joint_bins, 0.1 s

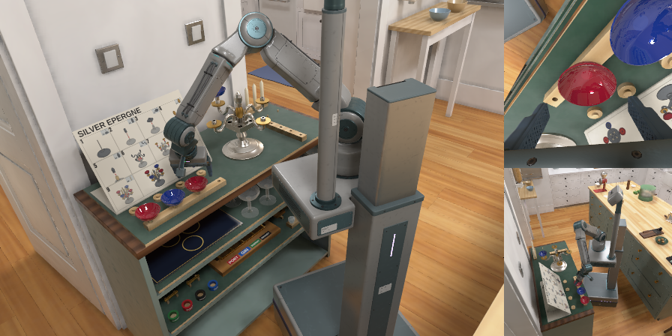R joints -48 44 43 105 -59 66 143, 232 466 116, 38 -14 -91, 35 94 0, 94. Torso joints 548. Base. Camera -857 610 839, 79 -25 -55, -34 -94 -7

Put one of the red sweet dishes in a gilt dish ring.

126 131 125 128 125 125 131 217 128 128 128 128
